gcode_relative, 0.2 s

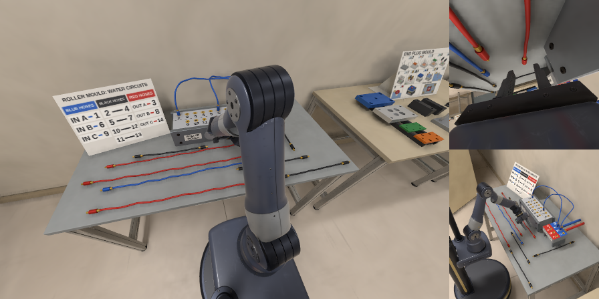R 515 -68 871, 27 -66 -70, 96 28 10, 41. Base. Head -11 50. Camera 16 139 1425, 62 -13 -77, -20 -98 0

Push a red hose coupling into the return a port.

G91 G1 X9.5 Y-22.6 Z-9.8 A-0.4 B1.9 C2.1 S38.4
